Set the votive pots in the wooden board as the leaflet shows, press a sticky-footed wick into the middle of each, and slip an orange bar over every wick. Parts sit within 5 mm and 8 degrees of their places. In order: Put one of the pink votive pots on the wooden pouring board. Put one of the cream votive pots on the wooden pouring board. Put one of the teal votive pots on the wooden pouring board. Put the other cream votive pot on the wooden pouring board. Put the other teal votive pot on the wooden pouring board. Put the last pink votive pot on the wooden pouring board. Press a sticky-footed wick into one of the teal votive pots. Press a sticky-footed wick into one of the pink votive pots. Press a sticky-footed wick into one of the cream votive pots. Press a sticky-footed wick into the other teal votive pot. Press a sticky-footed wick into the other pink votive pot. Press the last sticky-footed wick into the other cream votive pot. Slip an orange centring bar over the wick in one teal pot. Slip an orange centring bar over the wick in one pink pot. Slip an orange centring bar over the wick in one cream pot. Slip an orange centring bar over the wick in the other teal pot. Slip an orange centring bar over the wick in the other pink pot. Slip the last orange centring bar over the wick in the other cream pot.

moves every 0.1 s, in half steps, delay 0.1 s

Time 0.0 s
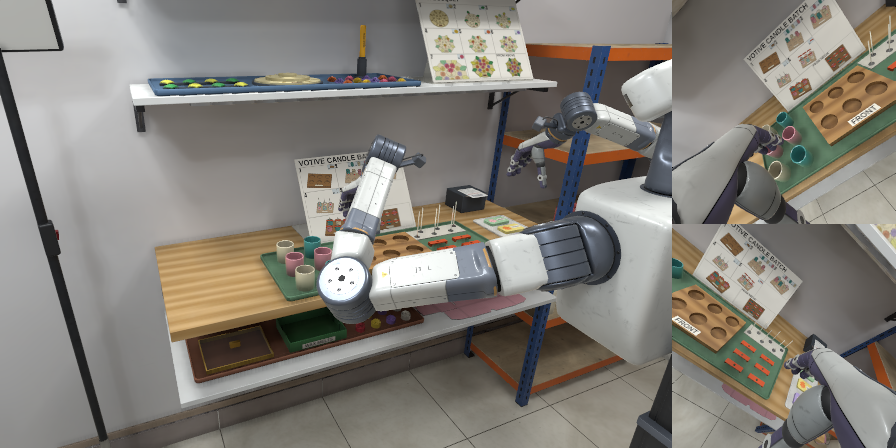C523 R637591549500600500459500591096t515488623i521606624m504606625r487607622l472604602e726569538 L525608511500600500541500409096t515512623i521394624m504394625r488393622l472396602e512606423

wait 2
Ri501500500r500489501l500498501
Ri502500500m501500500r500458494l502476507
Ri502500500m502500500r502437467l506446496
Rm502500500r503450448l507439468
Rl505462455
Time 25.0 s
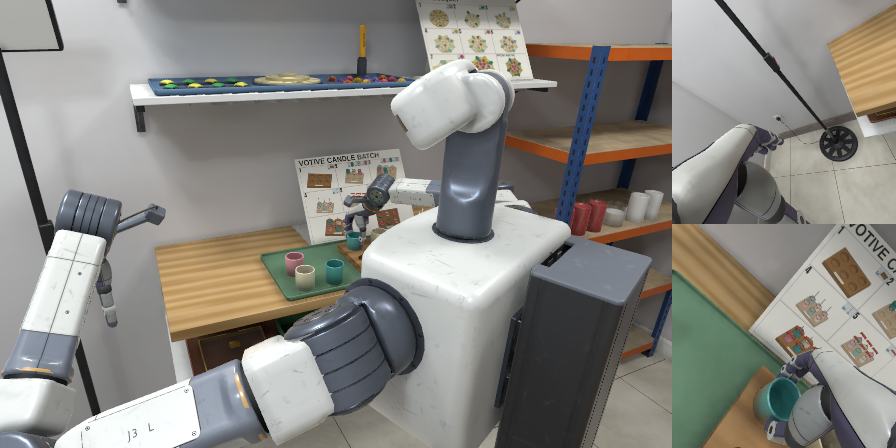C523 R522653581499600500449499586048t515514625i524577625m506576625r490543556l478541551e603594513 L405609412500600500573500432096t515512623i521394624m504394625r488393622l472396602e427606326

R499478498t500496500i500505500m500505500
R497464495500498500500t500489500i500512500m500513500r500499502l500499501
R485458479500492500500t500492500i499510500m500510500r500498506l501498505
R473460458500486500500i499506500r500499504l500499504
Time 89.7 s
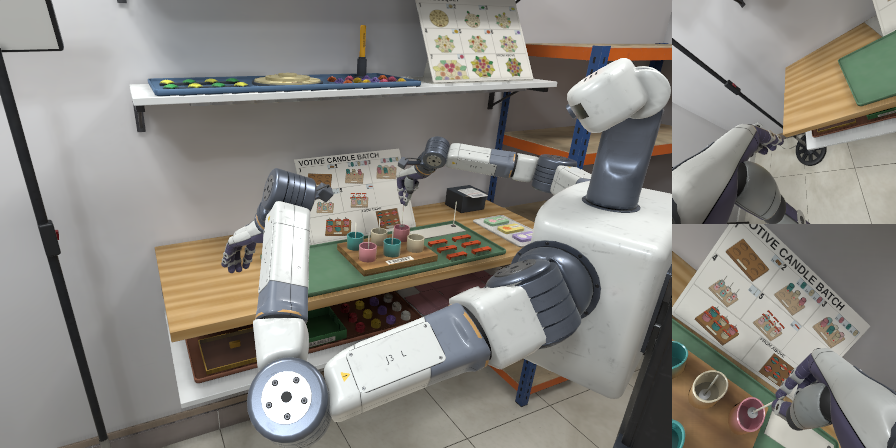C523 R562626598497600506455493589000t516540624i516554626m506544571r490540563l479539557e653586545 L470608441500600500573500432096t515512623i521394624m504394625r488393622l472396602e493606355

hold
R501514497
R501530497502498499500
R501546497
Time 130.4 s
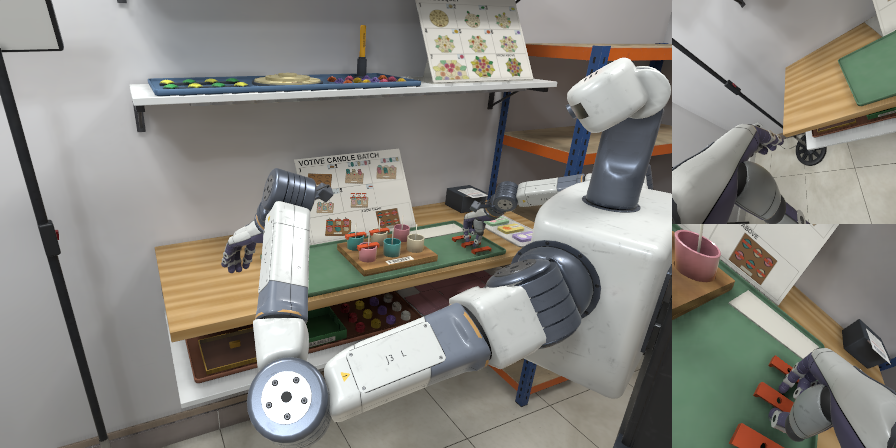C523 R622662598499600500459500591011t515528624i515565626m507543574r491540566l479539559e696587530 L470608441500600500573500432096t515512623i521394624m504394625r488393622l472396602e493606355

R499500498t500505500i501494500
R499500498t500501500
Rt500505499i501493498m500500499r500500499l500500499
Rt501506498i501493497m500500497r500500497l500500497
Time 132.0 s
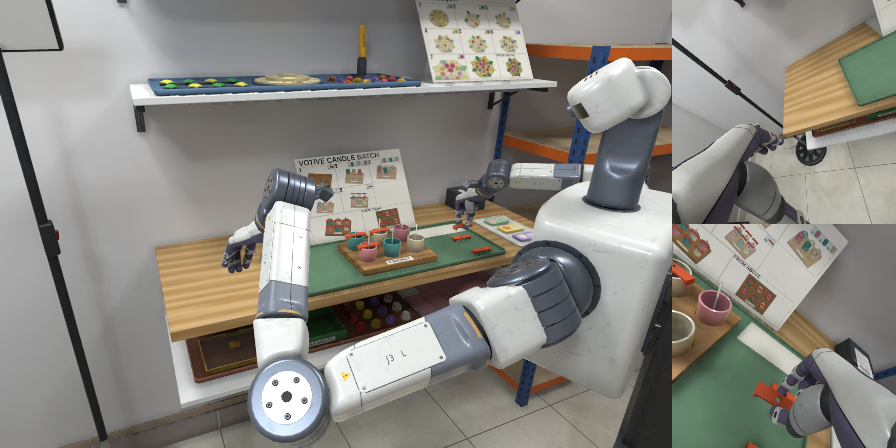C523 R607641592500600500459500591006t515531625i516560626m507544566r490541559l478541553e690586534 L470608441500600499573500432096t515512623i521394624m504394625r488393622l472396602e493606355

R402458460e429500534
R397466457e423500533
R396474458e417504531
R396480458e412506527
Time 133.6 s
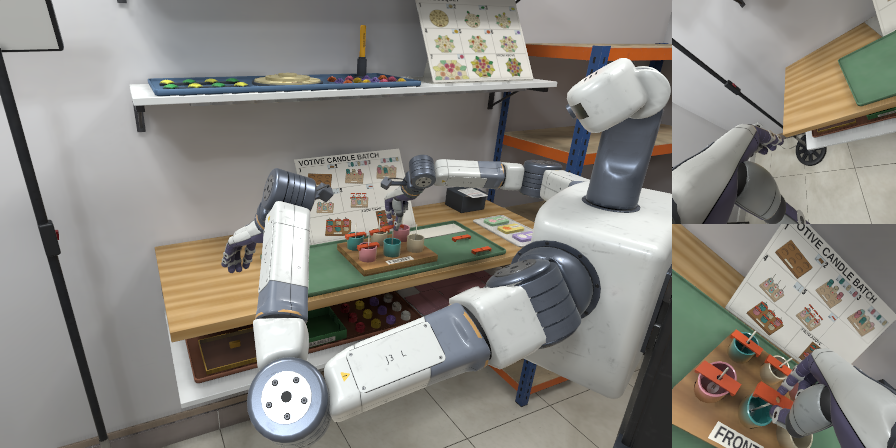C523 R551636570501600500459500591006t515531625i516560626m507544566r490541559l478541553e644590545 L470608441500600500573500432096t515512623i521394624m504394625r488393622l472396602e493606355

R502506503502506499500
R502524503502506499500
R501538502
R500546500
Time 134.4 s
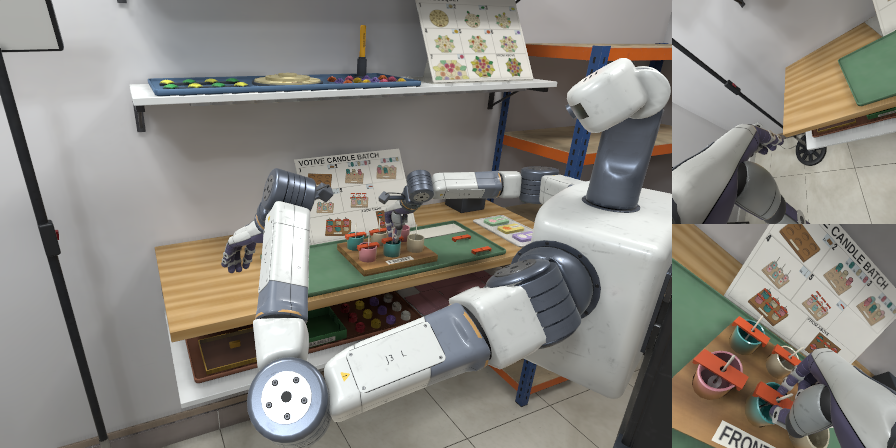C523 R551647570501600501462500593006t515531625i516560626m507544566r490541559l478541553e644594544 L470608441500600500573500432096t515512623i521394624m504394625r488393622l472396602e493606355

hold
hold
Rt502506499i501495499r500501500
Rt500502500i500498500r500501500
Rt500499500i500501500r500499500
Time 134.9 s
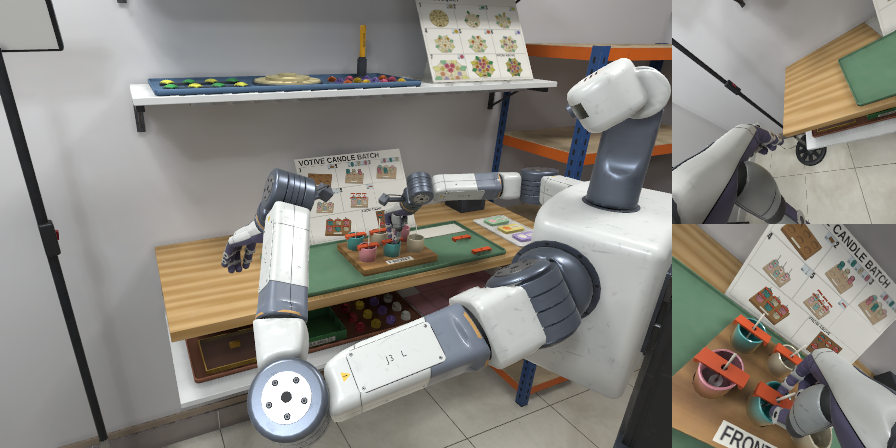C523 R551647570501600501462500593006t515531625i516560626m507544566r490541559l478541553e644594544 L470608441500600500573500432096t515512623i521394624m504394625r488393622l472396602e493606355

Rt499497500i499503500r500499500
Rt500495499i500505499
Ri500505499m500500502r500500502l500500502
Rt500499500i500503499r500500504
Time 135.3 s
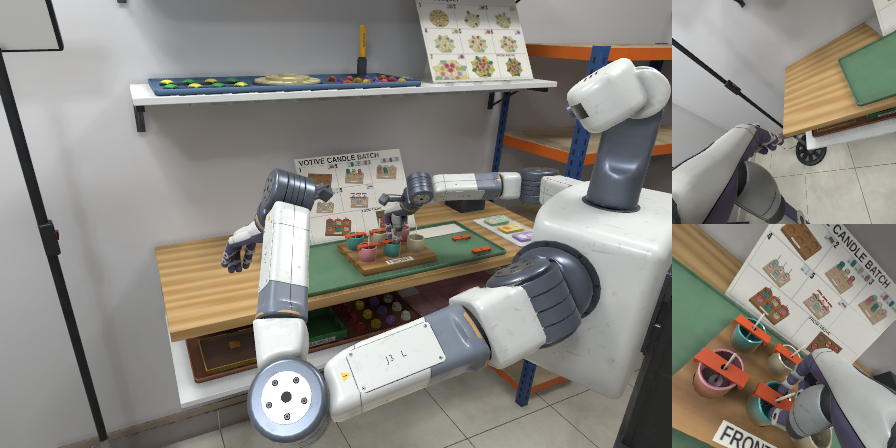C523 R551647570501600501462500593010t515529625i515563626m507544566r490541559l478541553e644594544 L470608441500600500573500432096t515512623i521394624m504394625r488393622l472396602e493606355

Rl501498503
Ri499501500m499500502r500501503l501498503
R500498500r500500502l501499503
R500494500t499500500i499500500m500500502r500500502
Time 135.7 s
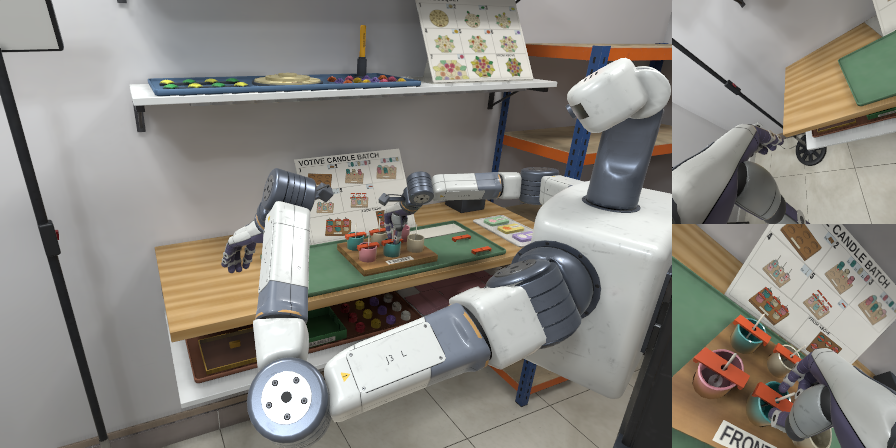C523 R551647570501600501462500593012t515528625i515566625m507544568r490541563l479539556e644594544 L470608441500600500573500432096t515512623i521394624m504394625r488393622l472396602e493606355

R500478500m500500502r500500502l500500502
R501462502i500499500m500500502r500500502
R512446506m500500502
R527442515t501500500m500500502
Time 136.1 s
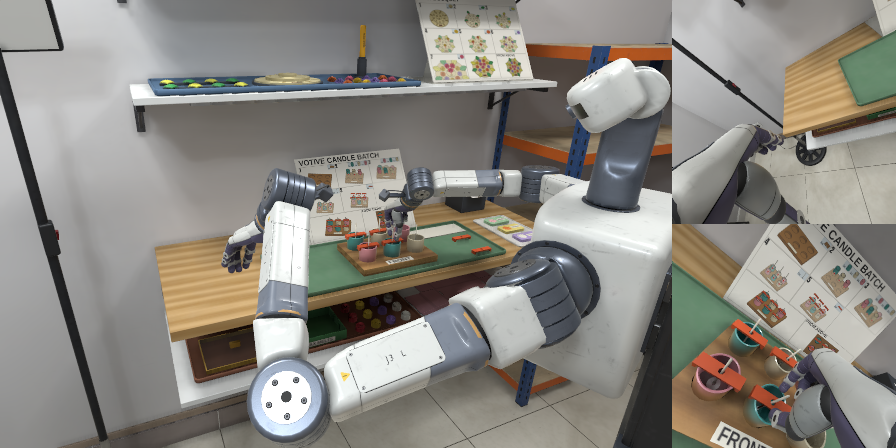C523 R551642570501600501462499593012t514528625i515566625m506543571r490541566l479539559e645592545 L470609441500600500573500432096t515512623i521394624m504394625r488393622l472396602e493606355

R554448533498498501500m500500502
R577466549m500500502
R590482557
R594494559
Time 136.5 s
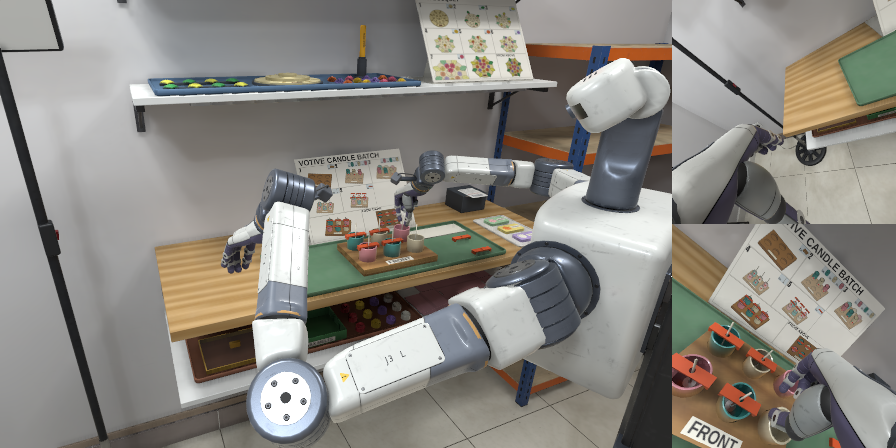C523 R561633576500600500462500592011t515528625i515565625m506543573r490541566l479539559e654589545 L470609441500600500573500432096t515512623i521394624m504394625r488393622l472396602e493606355

R593504557
R593512557500498500500
R590518557
R590524557
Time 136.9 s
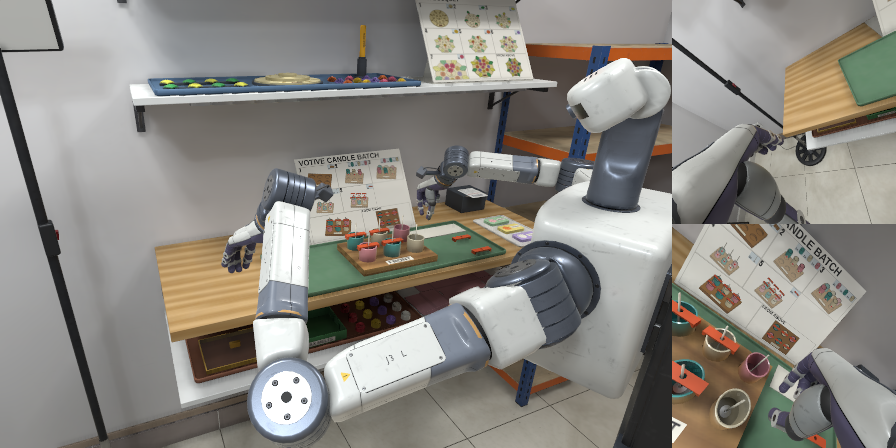C523 R580633588500600500461500592011t515528625i515565625m507543574r490541566l479539559e670588542 L470609441500600500573500432096t515512623i521394624m504394625r488393622l472396602e493606355

R589530555
R588538554
R584546551500498500500
R579554548
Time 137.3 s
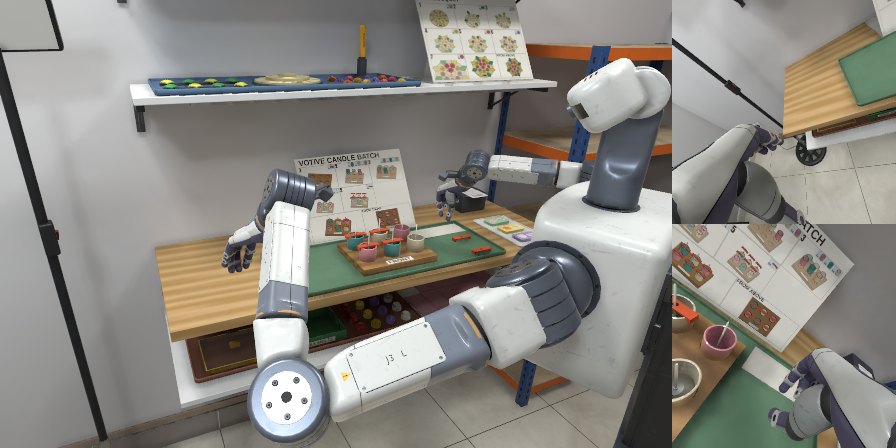C523 R598639599500600500461500592011t515528625i515565625m507543574r490541566l479539559e682588538 L470608441500600500573500432096t515512623i521394624m504394625r488393622l472396602e493606355

R568562543
R557568536
R543568527
R526560516
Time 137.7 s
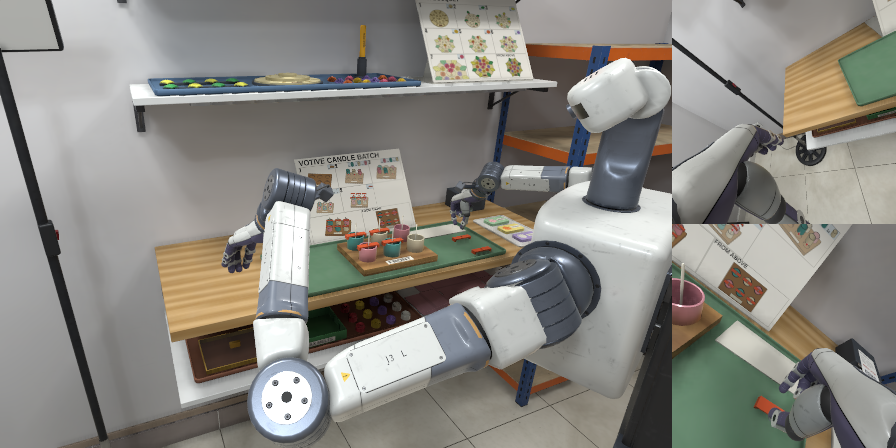C523 R613651608500600500460500592011t515528625i515565625m507543574r490541566l479539559e688589535 L470608441500600500573500432096t515512623i521394624m504394625r488393622l472396602e493606355

R512546506
R504532502
R501516502
hold
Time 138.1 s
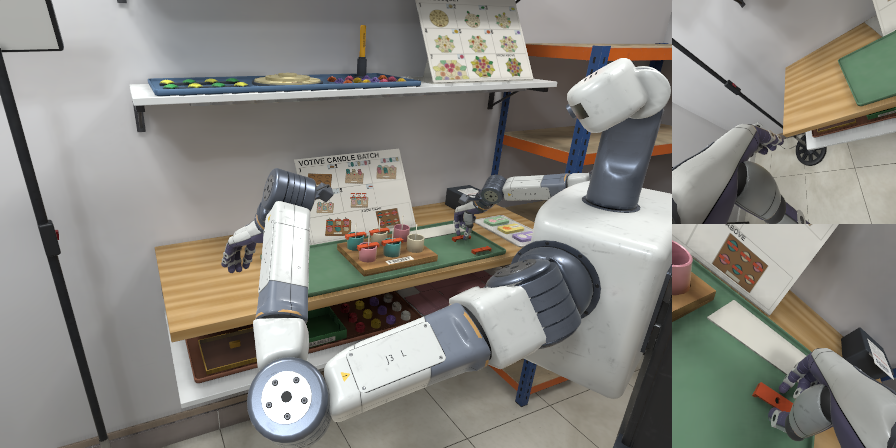C523 R617662610500600500460500592011t515528625i515565625m507543574r490541566l479539559e687592535 L470608441500600500573500432096t515512623i521394624m504394625r488393622l472396602e493606355

hold
hold
R499500498500498500500t500506500i501495500
hold
Ri501495500
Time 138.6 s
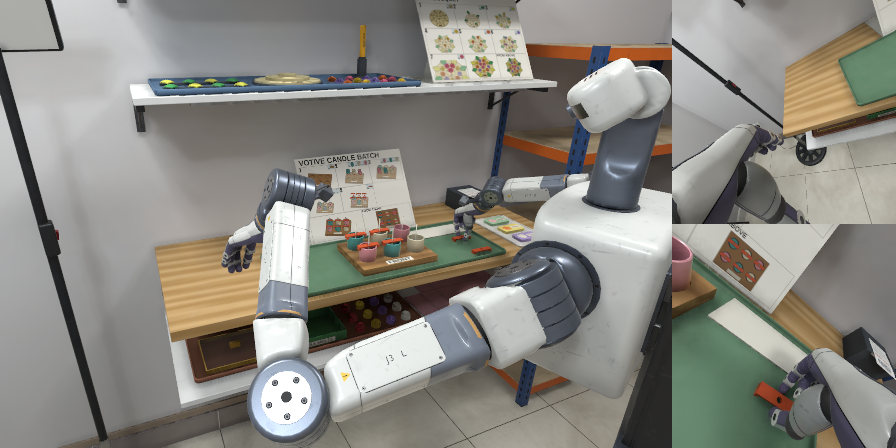C523 R617662610500600500459500591006t515531625i516562626m507543574r490541566l479539559e687592535 L470608441500600500573500432096t515512623i521394624m504394625r488393622l472396602e493606355

Rt500502499i500498499
Rt500506498i500494498m500500499r500500498l500501499
Rm500500497r500500497l501500497
Rl501500497
Rm500500497r500500497l501500497
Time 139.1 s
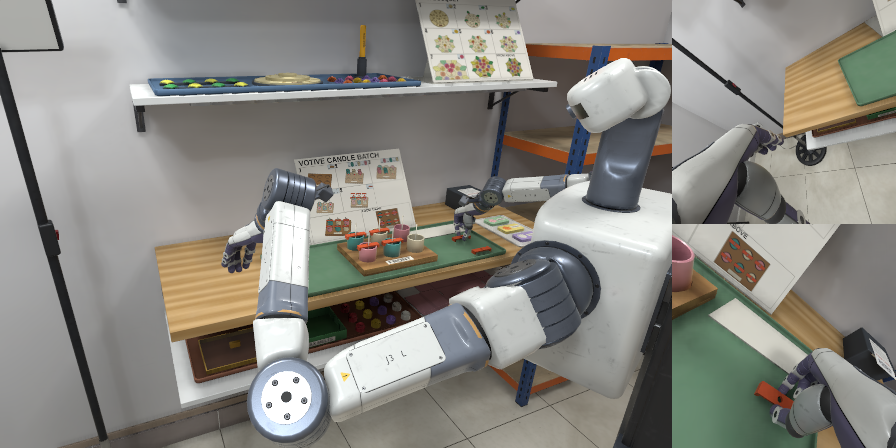C523 R617662610500600500459500591005t515532624i515561625m507543572r490541564l479539558e687592535 L470608441500600500573500432096t515512623i521394624m504394625r488393622l472396602e493606355

Rm500500497r500500497
R499490498m500500497l500501498
R499474498m500500497r500501498
R492456498
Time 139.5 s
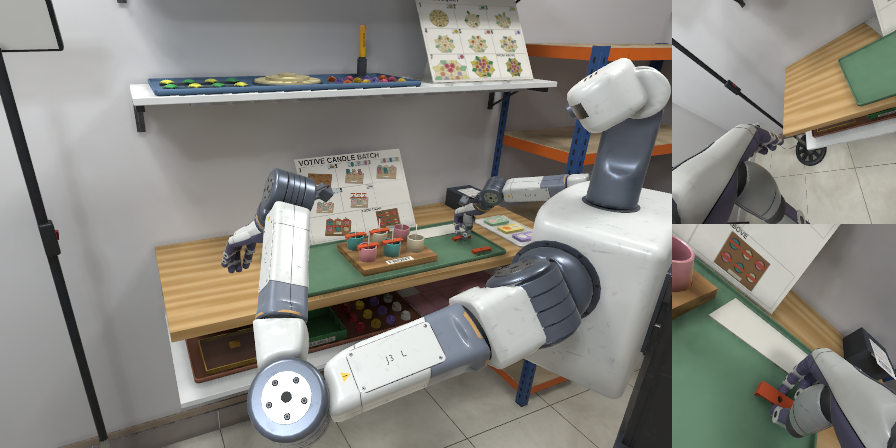C523 R616661610500600500459500591005t515532624i515561625m507544568r490541561l479540555e688591535 L470608441500600500573500432096t515512623i521394624m504394625r488393622l472396602e493606355

R482440495
R465430492e492482506
R449426489
R431428484
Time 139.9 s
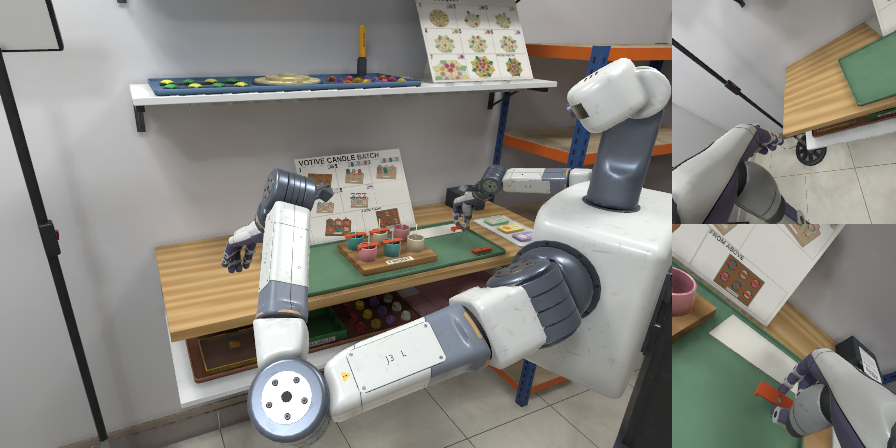C523 R612648609500600500459500591005t515532624i515561625m507544567r490542560l479540554e686588536 L470608441500600500573500432096t515512623i521394624m504394625r488393622l472396602e493606355

R424438482
R416446480
R409456480
R405466478
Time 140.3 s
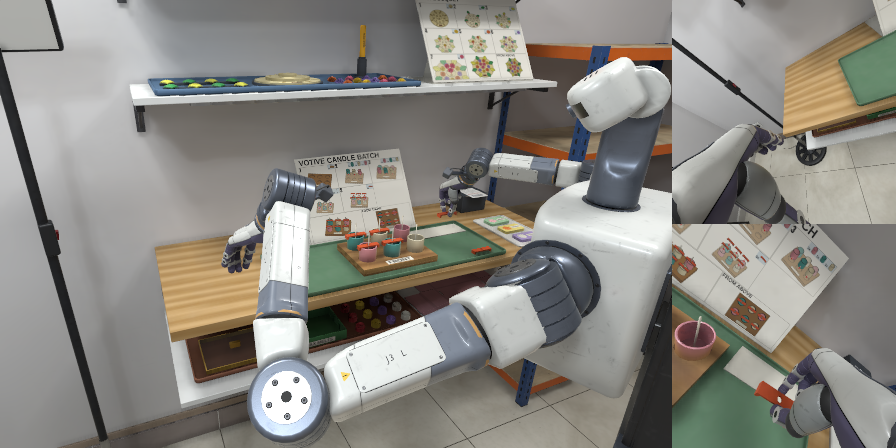C523 R596636605500600500459500591005t515532624i515561625m507544567r490542560l479540554e676587540 L470608441500600499573500432096t515512623i521394624m504394625r488393622l472396602e493606355

R402474478
R404482476
R406490477
R417500482501500502500
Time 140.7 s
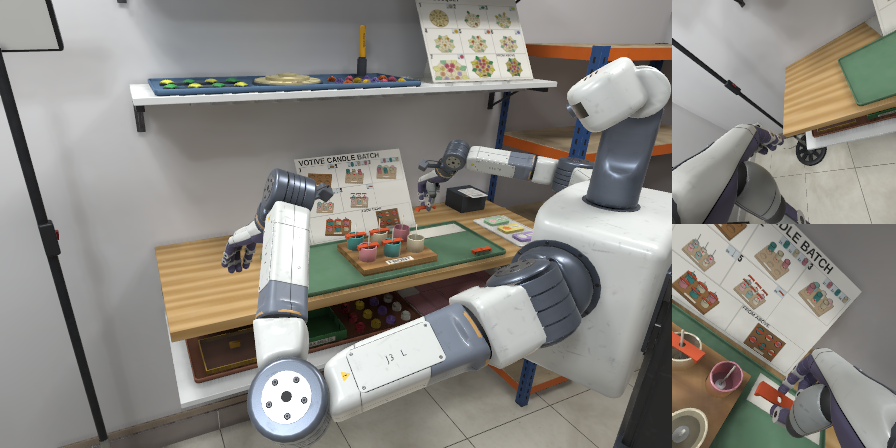C523 R576631601500600500459500591005t515532624i515561625m507544567r490542560l479540554e660588544 L470608441500600499573500432096t515512623i521394624m504394625r488393622l472396602e493606355

R432508486
R452516490
R471520493
R488516496
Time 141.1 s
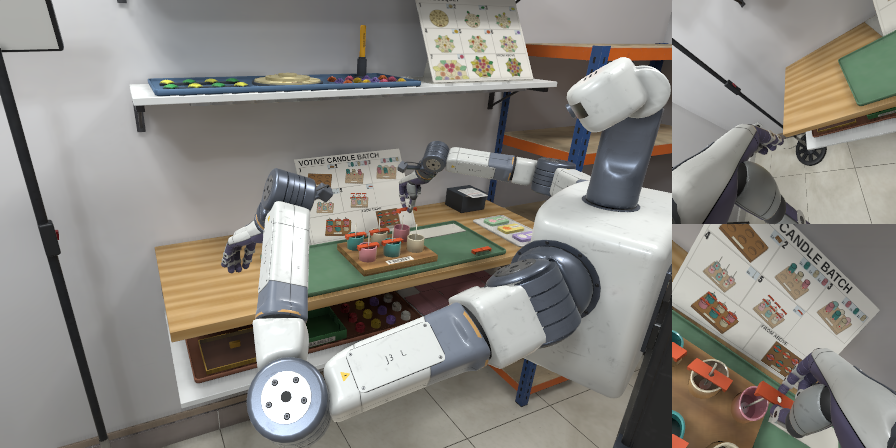C523 R563633598500600500459500591005t515532624i515561625m507544567r490542560l479540554e651589545 L470609441500600499573500432096t515512623i521394624m504394625r488393622l472396602e493606355

R496508498
hold
hold
R500522500
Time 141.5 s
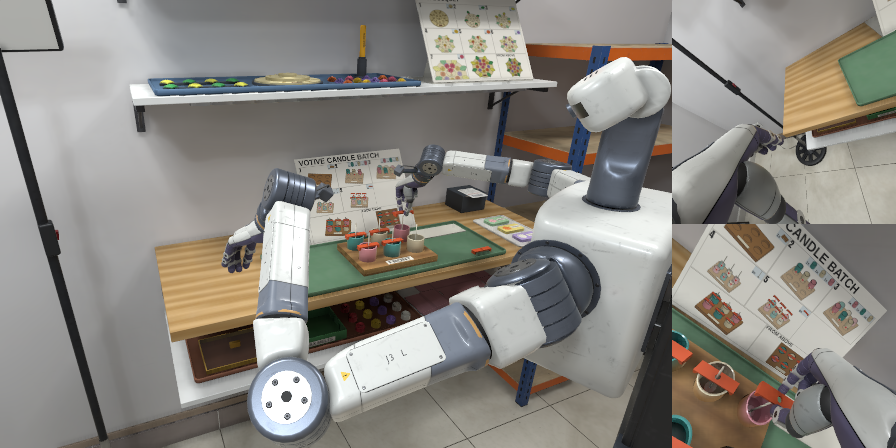C523 R562635598500600500459499591005t515532624i515561625m507544567r490542560l479540554e651589545 L470608441500600500573500432096t515512623i521394624m504394625r488393622l472396602e493606355

R498542501500502500500
R498554501
R498550501
R500540500
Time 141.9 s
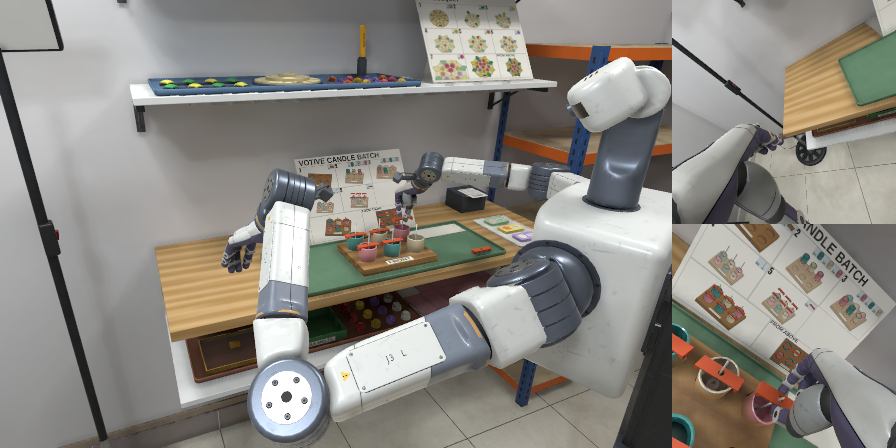C523 R562643598500600500460500592005t515532624i515561625m507544567r490542560l479540554e650593545 L470609441500600500573500432096t515512623i521394624m504394625r488393622l472396602e493606355

R500526500
R500512500
hold
hold
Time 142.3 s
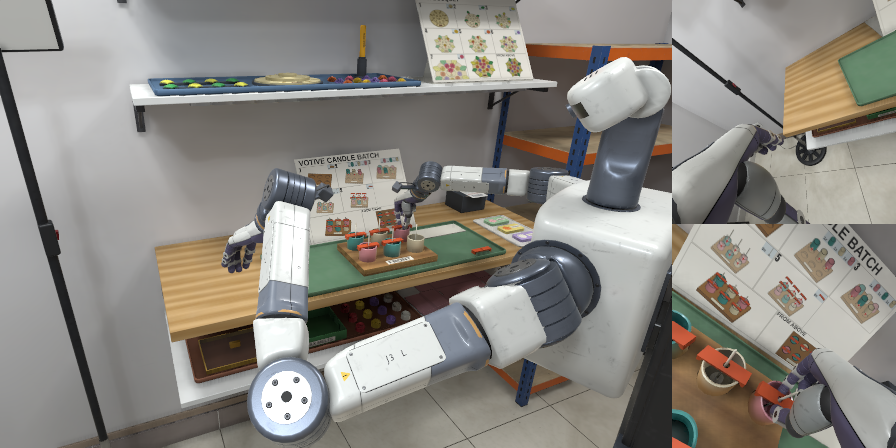C523 R562648598500600500460499592005t515532624i516562625m507544567r490541560l479540554e650594544 L470608441500600500573500432096t515512623i521394624m504394625r488393622l472396602e493606355

Rt501504499i501496499r500500499l500500499
Rt500501500i500499500l500500499
Rt500499500i500501500r500500501l500500501
Rt500497500i500503500r500500501l500500501
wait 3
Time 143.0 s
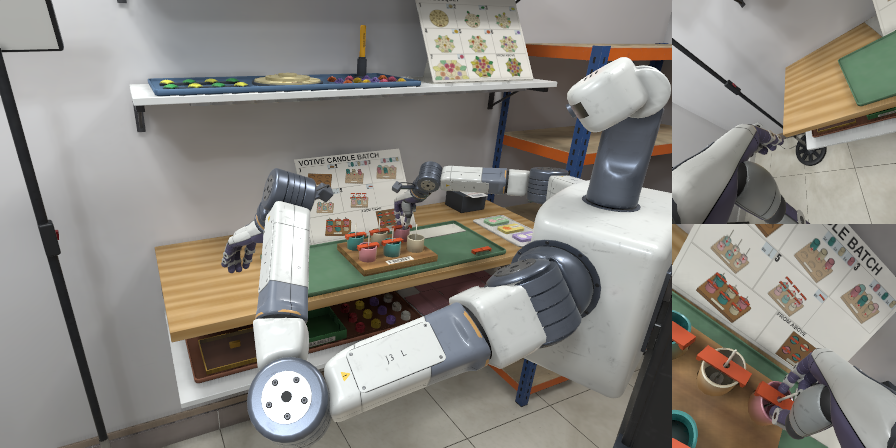C523 R562647598500600500460499592009t515530624i516564625m507544567r490541560l479540555e650594544 L470608441500600500573500432096t515512623i521394624m504394625r488393622l472396602e493606355

R500498500t500498500
R500492500
R500478500t500498500
R503464501m500500501
R518452498m500499503r500500502l500500502
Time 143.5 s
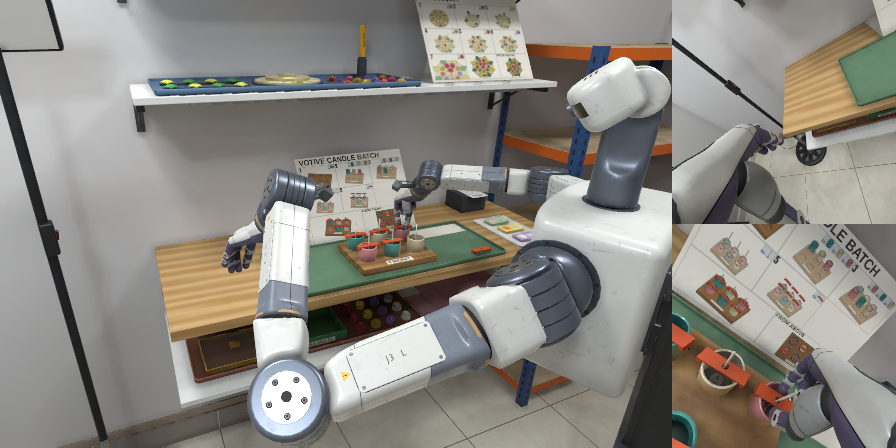C523 R562646598500600500460500592010t515529624i516565625m507544567r490541560l479540555e650594544 L470609441500600500573500432096t515512623i521394624m504394625r488393622l472396602e493606355

R537450494m500499504l501499503
R565462489r499500503
R591480484m500500502l500499502
R604494482m500500502r500500502l500500502
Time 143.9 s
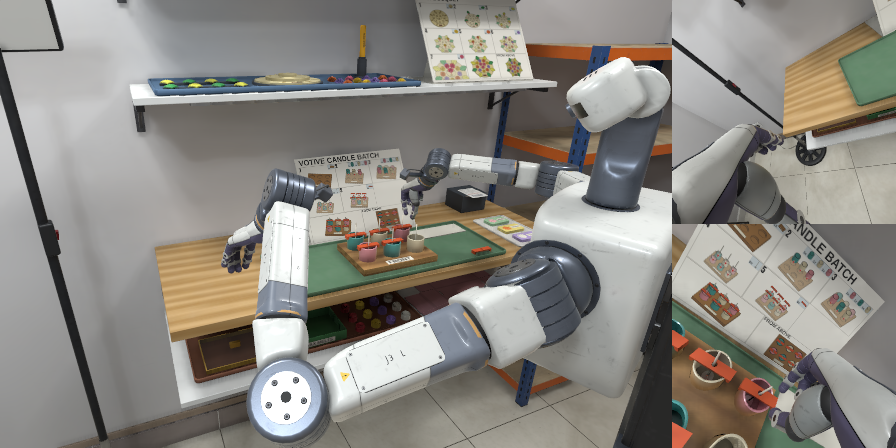C523 R571636596500600501460499592010t515528624i516565625m507542571r490541563l479539557e663589544 L470609441500600500573500432096t515512623i521394624m504394625r488393622l472396602e493606355

R607504482r500500502
R605512483m499500502
R602518483m499501502r500499501l500500501
R601526481i499500500r500499501
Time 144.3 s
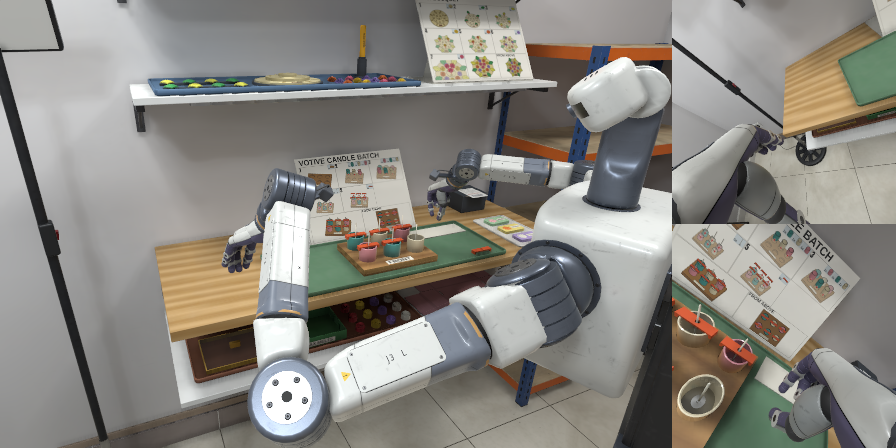C523 R593637593499600501460499592010t515528624i516565625m506542573r490541565l479539559e683588538 L470608441500600500573500432096t515512623i521394624m504394625r488393622l472396602e493606355

R601532481m500501501
R598540484497500499500
R592548485
R580558486
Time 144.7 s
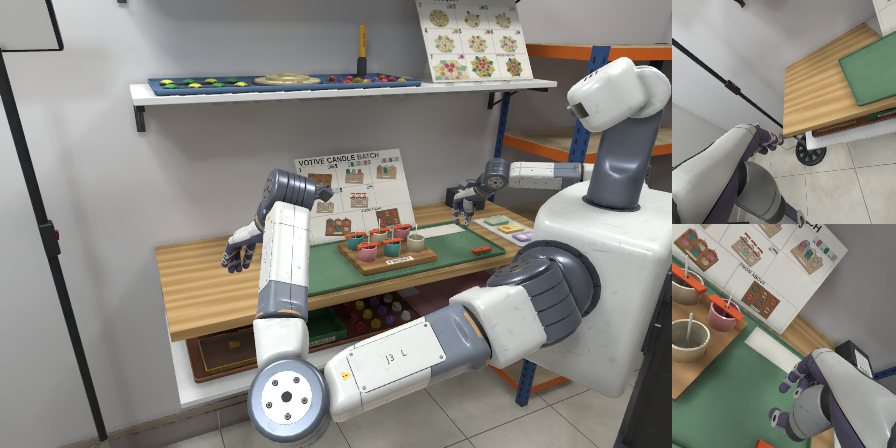C523 R613644589500600500460500592011t515528624i515565625m506543574r490540566l478539560e699584528 L470608441500600500573500432096t515512623i521394624m504394625r488393622l472396602e493606355

R567566488
R548564492
R531556496
R518544498
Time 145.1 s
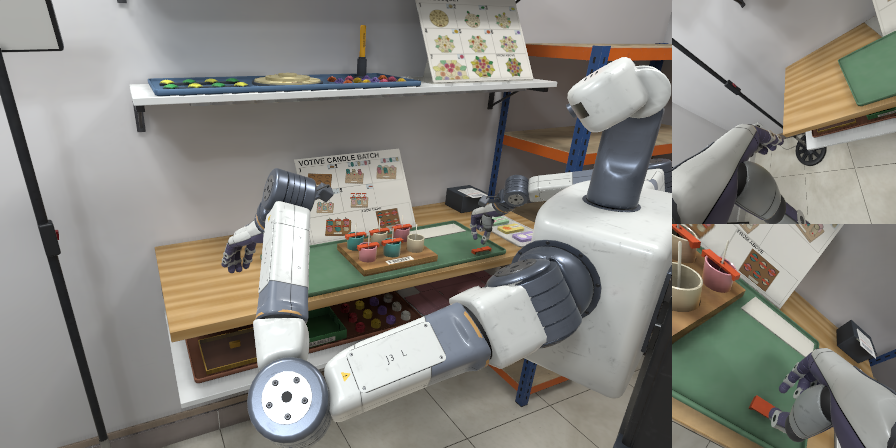C523 R626657586500600500460500592011t515528624i515565625m506543574r490540566l478539560e704583524 L470608441500600500573500432096t515512623i521394624m504394625r488393622l472396602e493606355

R507532500
R500518500
hold
hold
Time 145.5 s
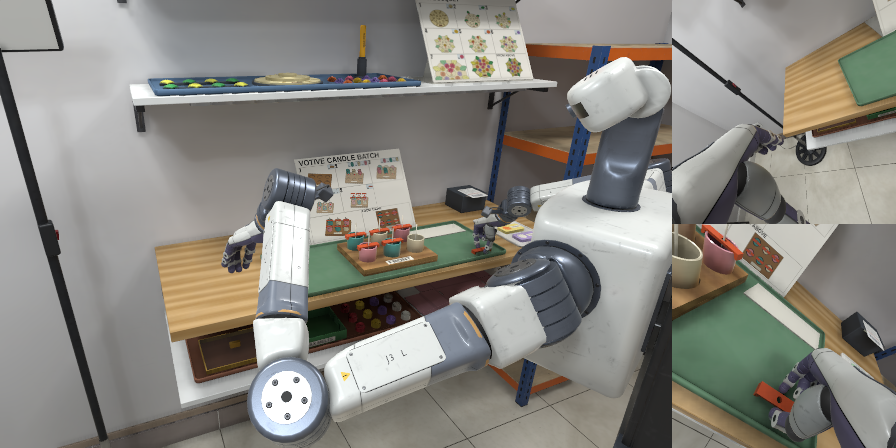C523 R627662586500600500460500592011t515528624i515565625m506543574r490540566l478539560e704583524 L470608441500600500573500432096t515512623i521394624m504394625r488393622l472396602e493606355

R500498500500498500500t500504500i501495500
hold
R500498500502498499500t500504500i501494500
Rt500499500i500498500
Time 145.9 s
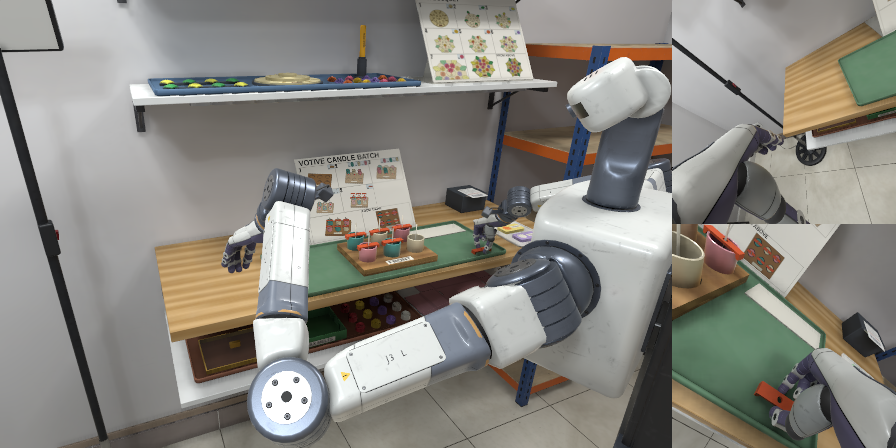C523 R627662586500600500459500591007t515531624i516562626m506543574r490540566l478539560e704583524 L470608441500600500573500432096t515512623i521394624m504394625r488393622l472396602e493606355

Rt500504499i500495499m500500499r500500499l500500499
Rt500506498i500495498m500500497r500500497l501500497
Rt501508498i501494498
Rm500500497r500500497l501501497
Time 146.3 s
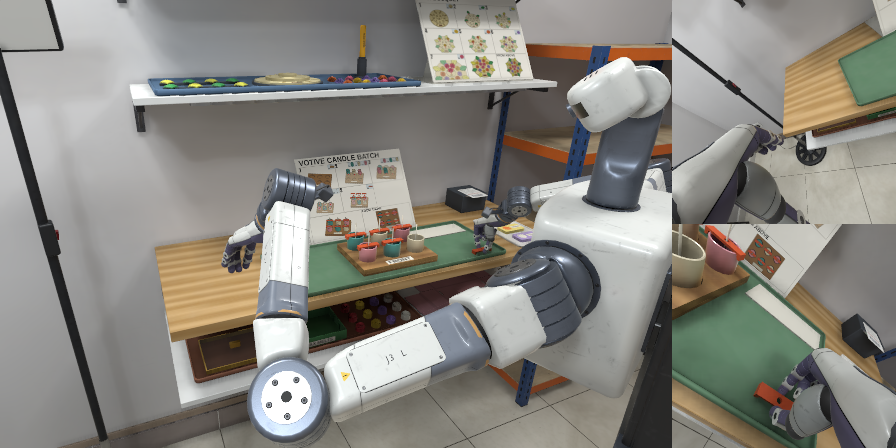C523 R627662586500600500459500591006t515531624i515560625m506544572r490540564l479539558e704583524 L470608441500600500573500432096t515512623i521394624m504394625r488393622l472396602e493606355

Rt501506499m500500497r500500497l500500498
R500490500m500500497l500500498
R497474499m500500497r500501498l500501498
R490454500
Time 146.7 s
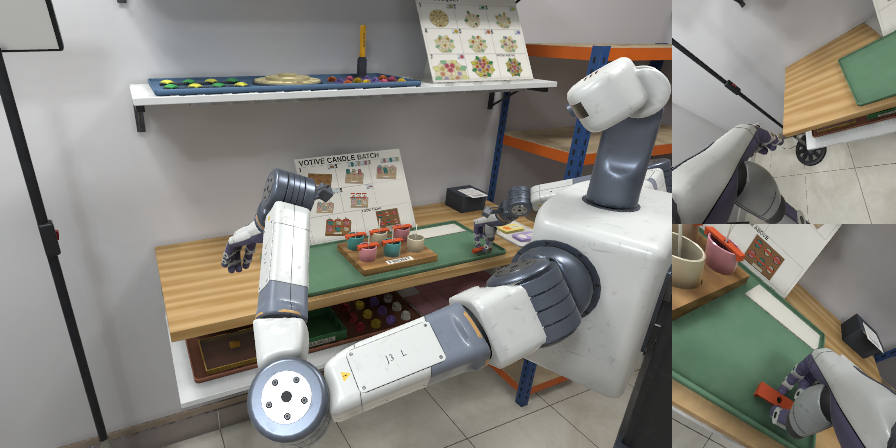C523 R627660586500600500459500591006t515531624i516560625m506544568r490540561l479540555e705583524 L470608441500600500573500432096t515512623i521394624m504394625r488393622l472396602e493606355

R482440498
R465428495
R448420492m500500499r500501499
R430424490
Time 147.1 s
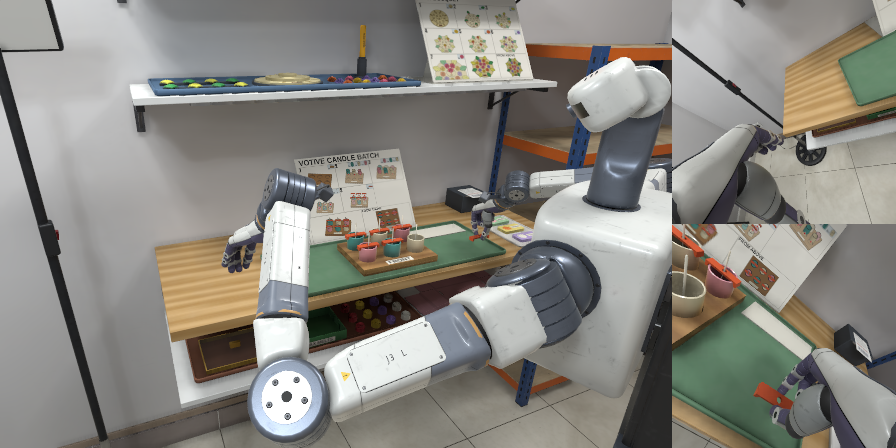C523 R620646585500600501459500591006t515531624i516560625m506544567r490541560l479541554e704583525 L470608441500600500573500432096t515512623i521394624m504394625r488393622l472396602e493606355

R419432488
R410442486e439512545
R406452487e430508546
R400464486e420506546
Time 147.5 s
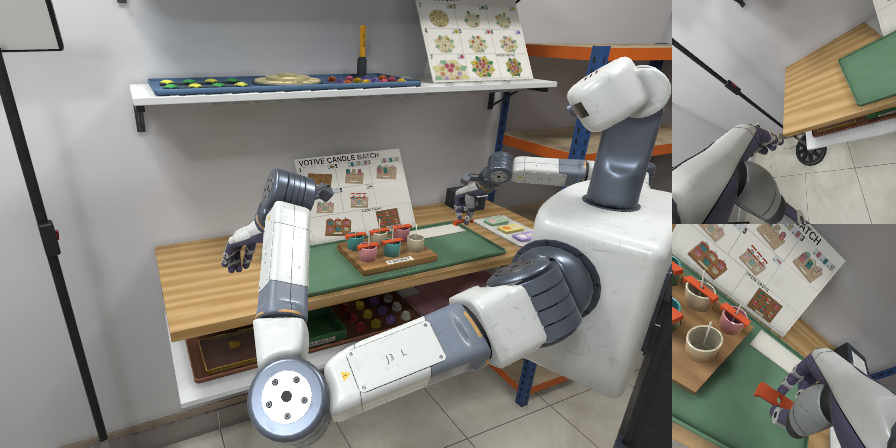C523 R603633583500600500459500591006t515531624i516560625m506544567r490542559l479541554e692585533 L470608441500600499573500432096t515512623i521394624m504394625r488393622l472396602e493606355

R395474485
R396484487
R400494486
R413506487500502500500
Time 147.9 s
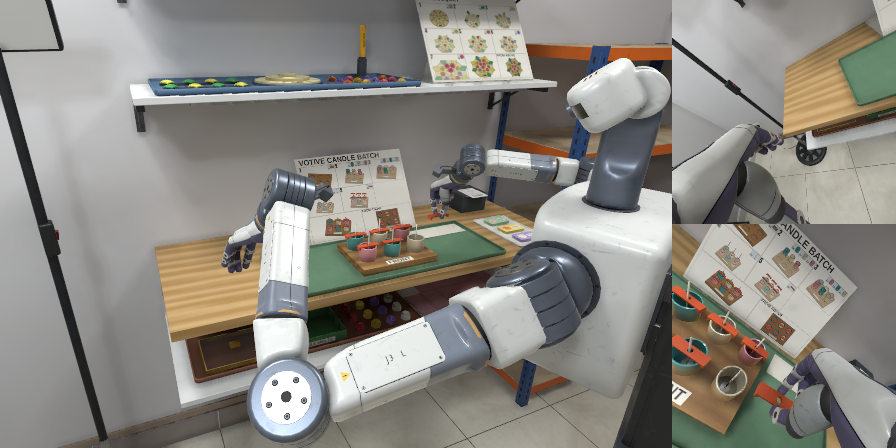C523 R582630580500600500459500591006t515531624i516560625m506544567r490542559l479541554e674587541 L470608441500600499573500432096t515512623i521394624m504394625r488393622l472396602e493606355

R429516488
R451524492
R472526495
R489520498
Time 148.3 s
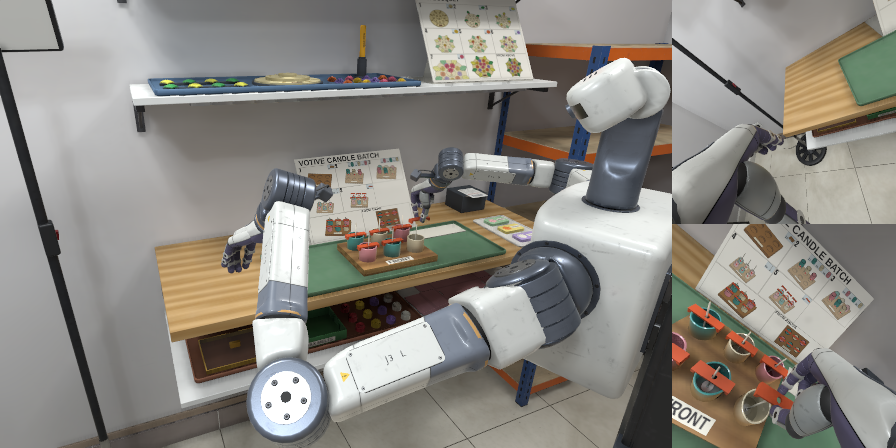C523 R571634578501600500459500591006t515531624i516560625m506544567r490542559l479541554e664589544 L470609441500600499573500432096t515512623i521394624m504394625r488393622l472396602e493606355

hold
hold
hold
R500520500
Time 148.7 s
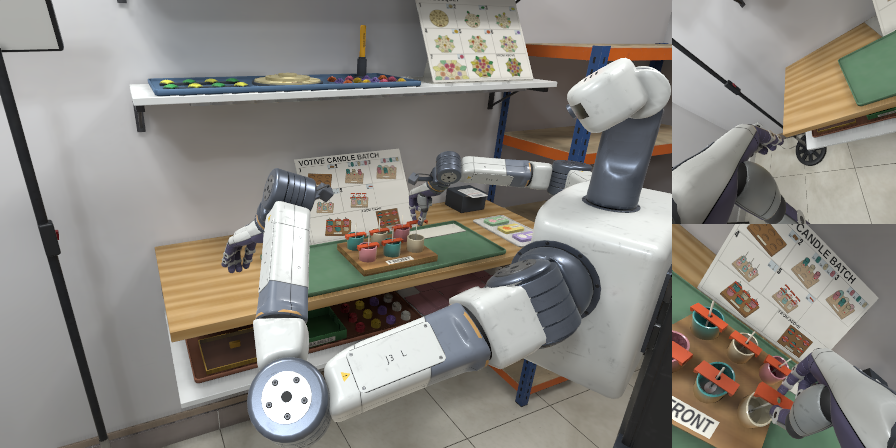C523 R570635578500600500459500591006t515531624i516560625m506544567r490542559l479541554e663589544 L470608441500600500573500432096t515512623i521394624m504394625r488393622l472396602e493606355

R498540501500502500500
R501554502
R501550502
R500538500
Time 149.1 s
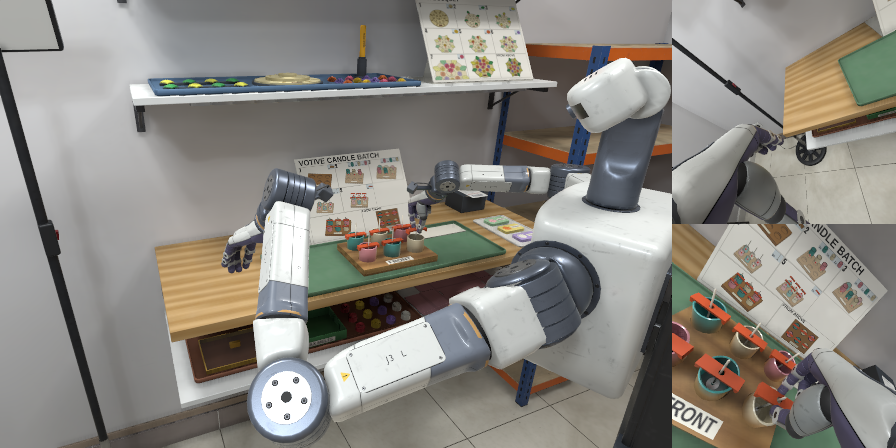C523 R571644579501600500460500592006t515531624i516560625m506544567r490542559l479541554e663592543 L470609441500600499573500432096t515512623i521394624m504394625r488393622l472396602e493606355

R500524500
hold
hold
hold
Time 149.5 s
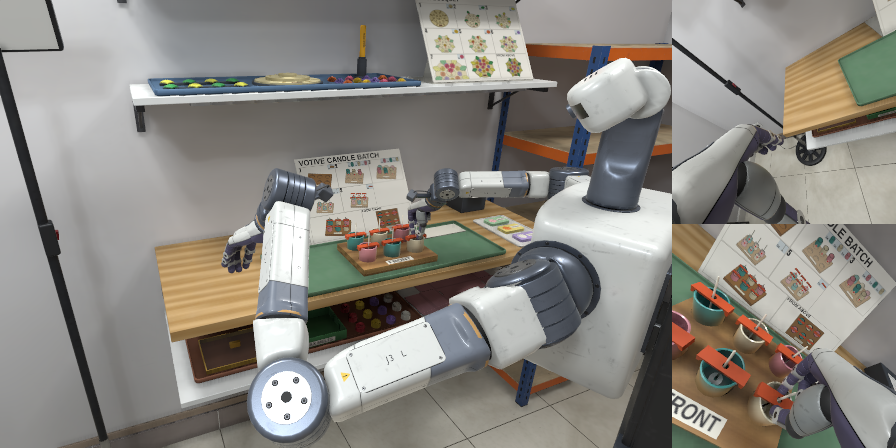C523 R571647579500600500460500592006t515531624i516560625m506544567r490542559l479541554e663594543 L470608441500600500573500432096t515512623i521394624m504394625r488393622l472396602e493606355

Rt500505499i500496499
Rt500502500i500499500
Rt500499500i500501500
Rt500497500i500503500
Rt500497500
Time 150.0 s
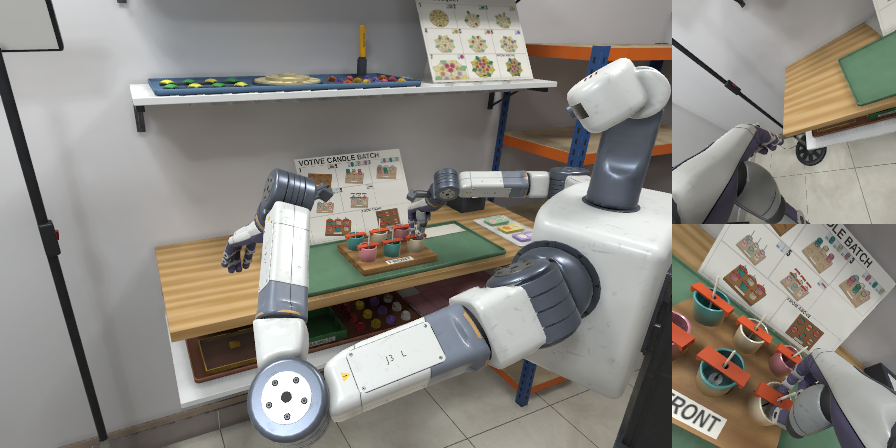C523 R571647579500600500460500592008t515530625i516562626m506544567r490542559l479541554e663594543 L470608441500600500573500432096t515512623i521394624m504394625r488393622l472396602e493606355

Ri500502500
Ri499502500m500500502r500500502l500500502
Rr500499503
Ri500501500m500500502r500500502
R499498498m500500502r500499501l500499501
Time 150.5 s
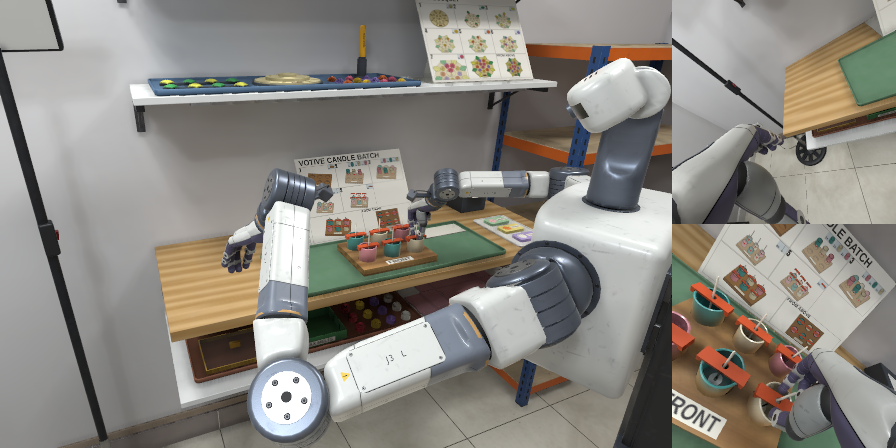C523 R571647579500600500460500592011t515528625i515565626m506544568r490541562l478541556e663594543 L470608441500600500573500432096t515512623i521394624m504394625r488393622l472396602e493606355

R499494498
R500480500
R500464500m500500502r500500502l501500501
R503446498m500500502l501500502
